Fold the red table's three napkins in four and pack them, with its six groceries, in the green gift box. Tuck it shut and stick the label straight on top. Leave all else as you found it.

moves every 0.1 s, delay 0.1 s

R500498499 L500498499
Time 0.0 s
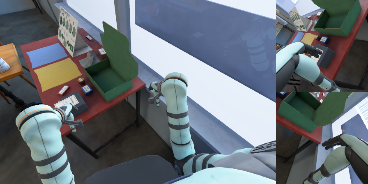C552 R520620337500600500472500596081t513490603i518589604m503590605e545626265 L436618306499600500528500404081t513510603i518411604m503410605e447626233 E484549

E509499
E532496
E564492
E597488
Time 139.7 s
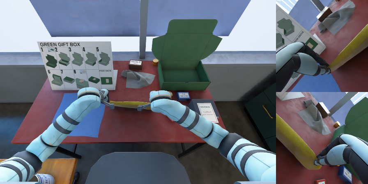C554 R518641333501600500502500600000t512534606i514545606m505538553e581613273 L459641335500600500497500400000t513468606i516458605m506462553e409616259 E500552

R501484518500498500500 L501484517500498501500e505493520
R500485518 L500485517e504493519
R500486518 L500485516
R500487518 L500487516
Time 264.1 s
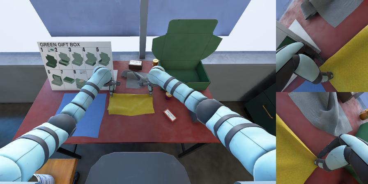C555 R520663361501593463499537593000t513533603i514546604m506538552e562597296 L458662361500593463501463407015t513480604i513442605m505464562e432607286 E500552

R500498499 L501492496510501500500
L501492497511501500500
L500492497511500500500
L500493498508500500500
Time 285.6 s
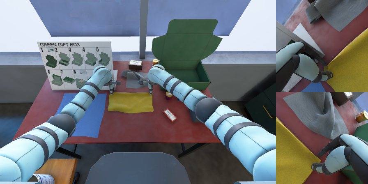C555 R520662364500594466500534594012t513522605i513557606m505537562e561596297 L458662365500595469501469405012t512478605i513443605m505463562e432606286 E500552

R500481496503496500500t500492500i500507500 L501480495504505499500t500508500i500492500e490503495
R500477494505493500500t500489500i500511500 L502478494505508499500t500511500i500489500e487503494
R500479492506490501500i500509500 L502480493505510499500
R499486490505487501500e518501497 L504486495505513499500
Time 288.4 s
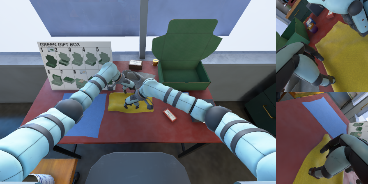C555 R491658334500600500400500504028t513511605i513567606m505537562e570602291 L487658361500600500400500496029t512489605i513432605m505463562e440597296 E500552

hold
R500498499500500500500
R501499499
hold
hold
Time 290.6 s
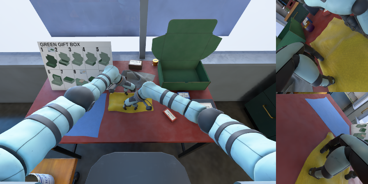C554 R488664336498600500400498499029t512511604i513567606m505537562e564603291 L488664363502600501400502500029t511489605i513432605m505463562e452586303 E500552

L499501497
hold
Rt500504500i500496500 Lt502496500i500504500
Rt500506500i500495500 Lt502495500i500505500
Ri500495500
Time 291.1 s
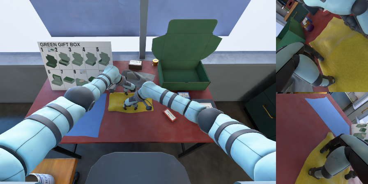C554 R488664336498600500400498499029t513511604i513567606m505537562e564603291 L488664362501600501400501500028t511489604i513433605m505463562e452587303 E500552

Lt501495500i500504500
Rt501507500i501492499 Lt501499500i500501500
Rt501520496i502480495m500500498 Lt502485498i501514498m500500499
Rt503530491i504471489m500500497 Lt503472493i503525492m500500497
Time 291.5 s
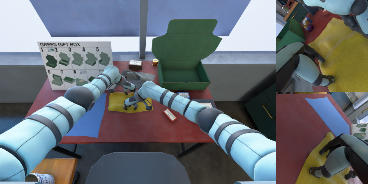C554 R488664336498600500400498499023t513513605i513562606m505537562e564603291 L488664363501600501400501500024t512487604i513438605m505463562e452587303 E500552

Rt502524493i503479492 Lt504465489i504530488
Rt499489503i498516504m500500502 Lt503477492i503519492m500500497
Rt499482504i498523505m500500502 Lt501493499i500504500m500500497
Rt499480504i497526505 Lt500500501i499499502
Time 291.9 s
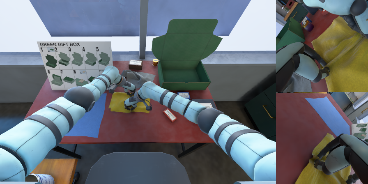C555 R488665335498600499400498499000t514530601i515544601m505537560e564603290 L488665362502600501400502500000t514468601i516456600m505463559e452587302 E500552

Rt499482502i498513501m500500501 Lt499502501i497497502m500500497
Rt499486501i499502500 Lt500502502i498497502
Rt500489500i500495499 Lt500503502i499497502m500500498
R500499500
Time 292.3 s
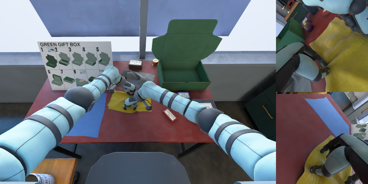C554 R488664336498600500400498499025t512514605i512567606m505537562e564603291 L488665362502600501400502500000t513468602i514454603m505463556e452587302 E500552

Rt501495500i501496500 Lt500502501i500500501
Rt500499500i500498500 Lt500501500i500501500
Rt500502500 Lm500500501
Rt501504500
Rt501505500
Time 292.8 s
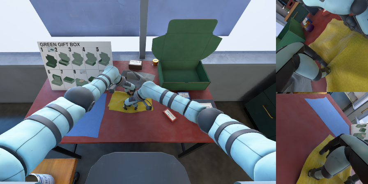C554 R488664336498600500400498499029t512508605i513562605m505536562e564603291 L488665362502600501400502500000t514468603i514454604m505463555e452587302 E500552

Rt501507500 Lt499503501i499497501m500500502
R500499499t501507499 Lt499507502i499492502m500500504
Rt500507499 Lt499508502i499490502
Lt499509502i499490501
Lt499509502i499491501m500500502
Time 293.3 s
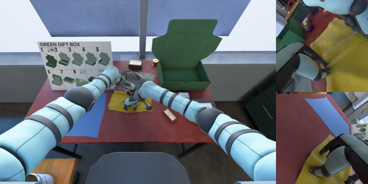C554 R488664335498600500400498499021t513516604i513562605m505536562e564603291 L488665362502600501400502500001t513470603i514451605m506463559e452587302 E500552

Rt500501500 Lt499509502i498492501m500500502
Rt500499500 Lt499510502i499494501
L499500497t499510501m500500502
Lt499510501
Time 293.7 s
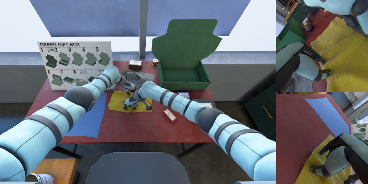C554 R488664335498600500400498499019t513518604i513562605m505536562e564603291 L488664362502600501400502500008t513473604i512443605m506463561e452587302 E500552

Lt500510501
Lt500509501i500499500
Lt500507501
Lt501497500i501506499m500500499
Lt501490498i502512497m500500497
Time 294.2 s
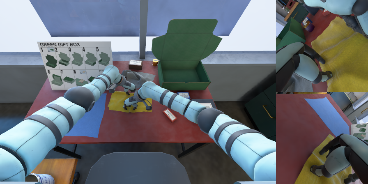C554 R488664335498600500400498499020t513517604i513562605m505536562e564603291 L488664362502600501400502500013t512478604i513442606m506463562e452587302 E500552

Lt502483495i503518494
Lt502484495i502515495m500500497
Lt501492498i501506498m500500497
Lt500500501i499499501
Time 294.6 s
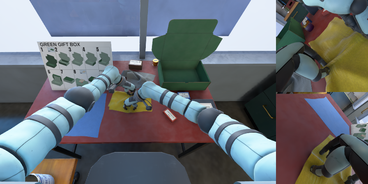C555 R488664335498600500400498499020t513517604i513562605m505536562e564603290 L488665362502600500400502500000t514467601i515455602m506463559e452587302 E500552

Rt500500501 Lt500501501i499498501m500500497
Lt500503501i499497501
Li499497501m500500498
Lt499504502i499497502
Li499497502m500500501
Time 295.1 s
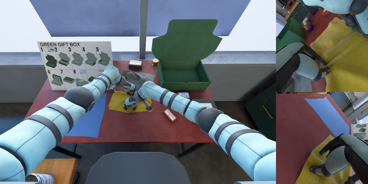C555 R488664335498600500400498499020t513517605i513562605m505536562e564603290 L488665362502600501400502500000t513468602i514452603m506463556e452587302 E500552

Lt499505502m500500502
Rt500500499 Lt500503501m500500503
Lm500500503
hold
Lm500500502
hold
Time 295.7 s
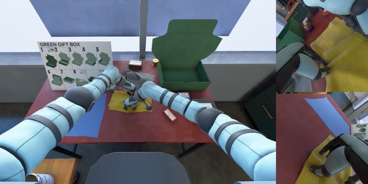C554 R488664335498600500400498499020t513517604i513562605m505536562e564603291 L488665362502600501400502500000t513469603i513452605m506463559e452587302 E500552

Lm499500502
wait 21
Rt500501500i500498500 Li500499500
Rt500506500i500492500 Lt500498500i500503499m500500499
Rt500508500i500490500 Lt500497500i501504499m500500497
Rt500507499i501492498m500500499 Lt500496499i501505499
Rt502520494i503481493m500500497
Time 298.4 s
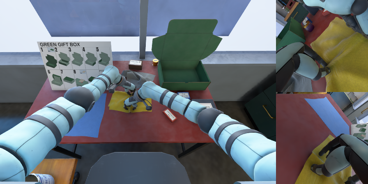C554 R488664335498600500400498499013t513521604i513557605m505536562e564603291 L488665362502600501400502500000t513468603i514453604m505463560e452587302 E500552

Rt503530487i505472486 Lt500499500i500501500m500500497
Rt504529487i505475487m500500497 Lt499500500
Rt503522489i504481490m500500497 Lt500501500i500499500
Rt503522489i504480489 Lt500501501m500500501
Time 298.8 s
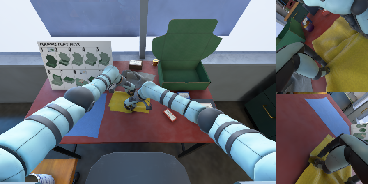C554 R488664335498600500400498499000t514533601i515544601m505537560e564603291 L488665362502600501400502500000t513467603i514454604m505463557e452587302 E500552

Rt503522488i504479488m500500497 Lt499502501i499498501m500500502
Rt503521489i504480489 Lm500500503
Rt503519491i504482491m500500497
Rt502516493i502485493 Lm500500502
Rt502512496i502489496m500500498 Lt500501500i500499500
Rt501510497i501491497m500501498 Lt500496499i500504499
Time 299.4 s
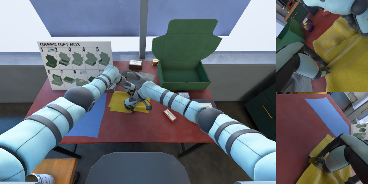C554 R488664335498600500400498499000t513534602i514544602m505537555e564603291 L488665362502600501400502500000t513467604i514453605m505463559e452587302 E500552

Rt501507498i500493498 Lt500495498i501506498m500500497
Rt501507498
Rt502506498i501494498 Lt500495498
Ri500495498 Lm500500497
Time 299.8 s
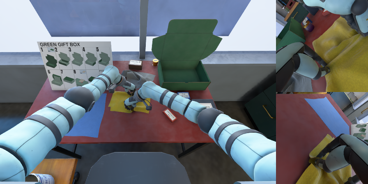C554 R488664335498600500400498499000t512533603i515544604m505538553e564603291 L488665362502600501400502500000t513467603i514455605m505463558e452587302 E500552

Rt501505499
Ri500496499
Lm500500498
hold
R500496499 L499497498m500499498e495508496
R500493499 L499494498e489516491
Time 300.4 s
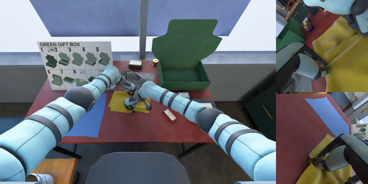C554 R488664335498600500400498499000t512533603i514545604m505538553e564603290 L488665362502600500400502500000t513467603i514455604m505463554e452587302 E500552

R500490499 L499489498e488517491
R500487498 L499485497e489513492
R500486498 L500484497
R500486499 L500485497
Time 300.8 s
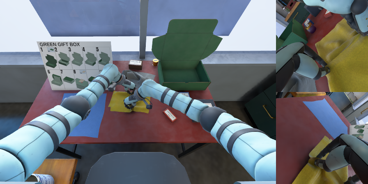C555 R488660335498600500400498499000t512533603i514545604m505538553e566602291 L488660362502600501400502500000t513467603i514455604m505462553e447594298 E500552

R500488499 L499488498
R500491499 L499490499
R500495500
L500497498
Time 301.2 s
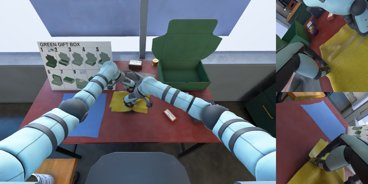C555 R488656335498600500400498499000t512533603i514545604m505538553e568601292 L488656362502600501400502500000t513467603i514455604m505462553e444596296 E500552

hold
hold
R501493498 L500493498
R501487498 L500487498
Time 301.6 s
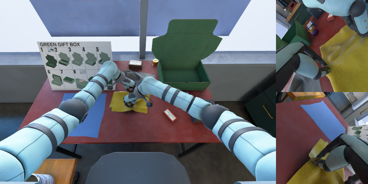C555 R488656335498600500400498499000t512533603i514545604m505538553e568601292 L488656361502600501400502500000t513467603i514455604m505462553e444597296 E500552

R500482497 L500481497
R500478495 L500477496
R502476494 L500476494
R502476493 L501476493
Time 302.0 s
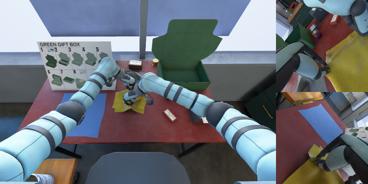C555 R488648334498600500400498500000t512533603i514545604m505538553e571598294 L488648360502600501400502500000t513467603i514455604m505462553e441599295 E500552

R503476492 L502475492e491500500
R504476490 L504475490499500500500e488498502
R506477489 L506476489e490498501
R507478488 L507478488
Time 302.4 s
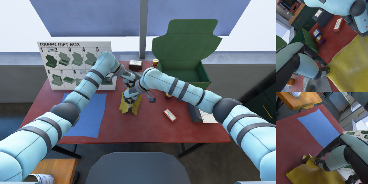C555 R490638330498600500400498500000t512533603i514545604m505538553e576595295 L490637357501600500400501499000t513467603i514455604m505462553e436599294 E500552

R508481486 L508481487
R509484485 L509484486
R510487485 L510487485
R511489484 L512489484
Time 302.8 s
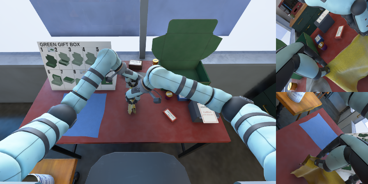C555 R493631326498600500400498500000t512533603i514545604m505538553e582592295 L493631352501600500400501499000t513467603i514455604m505462553e434600293 E500552

R514491482 L514491482
R515493482 L515492482
R513495485 L513494485
R510497488 L509497488
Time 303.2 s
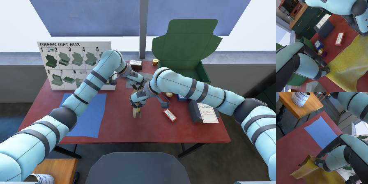C555 R500627318498600500400498500000t512533603i514545604m505538553e590591292 L499627345501600500400501499000t513467603i514455604m505462553e434602291 E500552

R505498493500500500500 L505498493
hold
hold
hold
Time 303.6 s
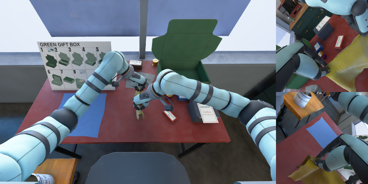C555 R502627316497600500400497500000t512533603i514545604m505538553e593591291 L501627342502600500400502499000t513467603i514455604m505462553e434603290 E500552

hold
hold
hold
hold
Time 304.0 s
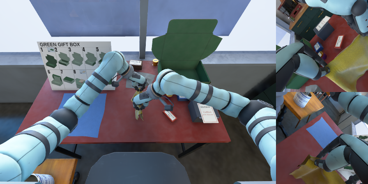C555 R502627316498600500400498500000t512533603i514545604m505538553e593591291 L501627342502600500400502499000t513467603i514455604m505462553e434603290 E500552

hold
hold
hold
hold
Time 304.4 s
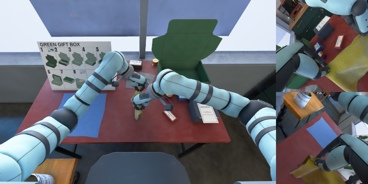C555 R502627316498600500400498500000t512533603i514545604m505538553e593591291 L501627342502600500400502499000t513467603i514455604m505462553e434603290 E500552

hold
hold
hold
hold
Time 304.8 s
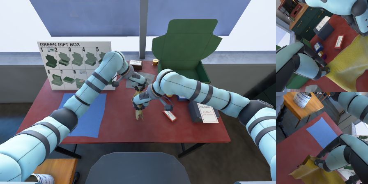C555 R502627316498600500400498500000t512533603i514545604m505538553e593591291 L501627342502600500400502499000t513467603i514455604m505462553e434603290 E500552

hold
hold
R499493499 L499493500
R499487500 L499487500
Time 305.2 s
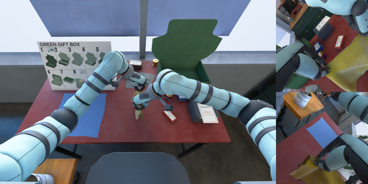C555 R502626316498600500400498500000t512533603i514545604m505538553e593591291 L501626342502600500400502499000t513467603i514455604m505462553e434603290 E500552

R500480502 L500481501
R500475503 L500476502
R500474502 L500473502
R500474502 L500473502e502488510
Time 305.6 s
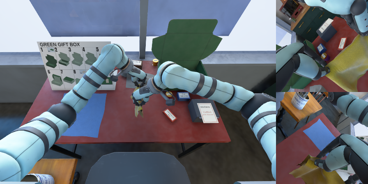C555 R502618317498600500400498500000t512533603i514545604m505538553e593586294 L501618344502600500400502499000t513467603i514455604m505462553e434600293 E500552

R500473502 L499473502
R500474502 L500474502
R499479502e498491506 L500479502
R499484501 L499485501
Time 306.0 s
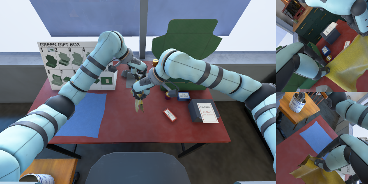C555 R502607318498600500400498500000t512533603i514545604m505538553e594579298 L501607345502600500400502499000t513467603i514455604m505462553e433594298 E500552

L499491500
R500496499
hold
hold
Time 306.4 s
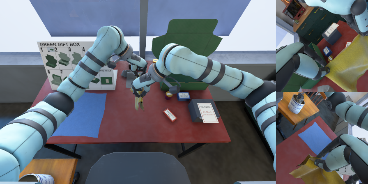C555 R502604318498600500400498500000t512533603i514545604m505538553e593577299 L501604345502600500400502499000t513467603i514455604m505462553e433592299 E500552

hold
B501496499
B503487495
B505474489
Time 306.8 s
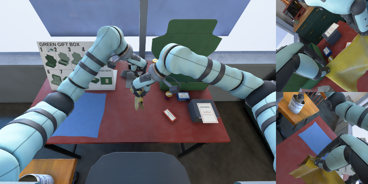C555 R502604319498600500400498500000t512533603i514545604m505538553e594577299 L501604345502600500400502499000t513467603i514455604m505462553e434592300 E500552

B506462484
B508451480
B510444477
B511440475
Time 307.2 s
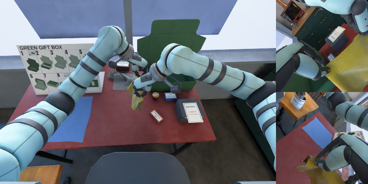C555 R503604319498600500400498500000t512533603i514545604m505538553e596577298 L503604346502600500400502499000t513467603i514455604m505462553e436591300 E500552

B510439475
B510441476
R497498497 B509447478
B508454481
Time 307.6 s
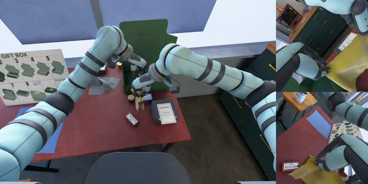C555 R501604318497600500400497500000t512533603i514545604m505538553e589577298 L501604345501600500400501499000t513467603i514455604m505462553e429592298 E500552

B506464485
B505476490
B502489495
hold
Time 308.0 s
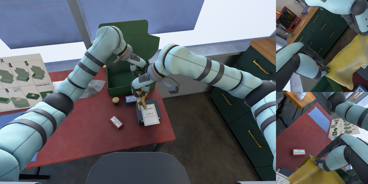C555 R500604318497600500400497500000t512533603i514545604m505538553e589577299 L500604345501600500400501499000t513467603i514455604m505462553e429592299 E500552

hold
hold
hold
hold
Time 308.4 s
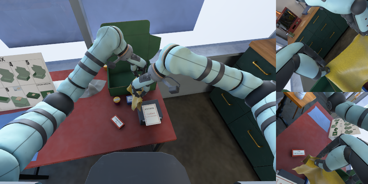C554 R502604319498600500400498500000t512533603i514545604m505538553e594577299 L502604345502600500400502499000t513467603i514455604m505462553e434592300 E500552

hold
hold
hold
hold
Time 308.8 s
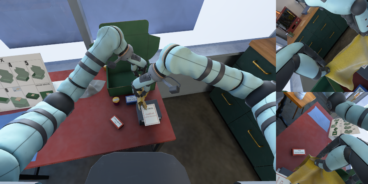C555 R501604318497600500400497500000t512533603i514545604m505538553e593577299 L501604345501600500400501499000t513467603i514455604m505462553e433592299 E500552

hold
hold
hold
hold
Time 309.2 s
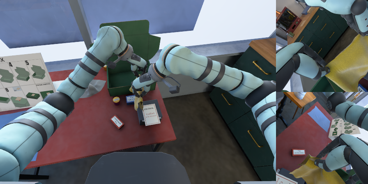C555 R502604318498600500400498500000t512533603i514545604m505538553e593577299 L501604345502600500400502499000t513467603i514455604m505462553e433592300 E500552

hold
hold
hold
hold
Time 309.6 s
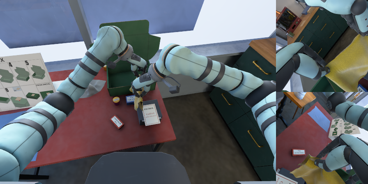C555 R502604318498600500400498500000t512533603i514545604m505538553e593577299 L501604345502600500400502499000t513467603i514455604m505462553e433592299 E500552

hold
hold
hold
hold
